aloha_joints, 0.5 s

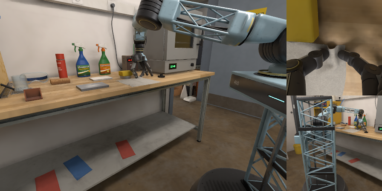R joints 8 73 -75 76 71 82 55, 653 -545 872, 2 2 -100, -71 -70 -3, 17, tips 0 -23 174, 30 110 168, 0 17 176, -30 112 167. Torso joints 436. Camera 494 541 1053, 11 -95 -30, -99 -11 0
[0.138, 1.277, -1.316, 1.333, 1.247, 1.424, 0.953, 0.11, 0.000, -0.023, 0.174, 0.030, 0.110, 0.168, 0.000, 0.017, 0.176, -0.030, 0.112, 0.167, 0.436]

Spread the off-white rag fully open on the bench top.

[0.148, 1.271, -1.303, 1.338, 1.259, 1.422, 0.940, 0.00, 0.000, -0.006, 0.170, 0.030, 0.101, 0.174, 0.000, -0.004, 0.168, -0.030, 0.101, 0.174, 0.436]
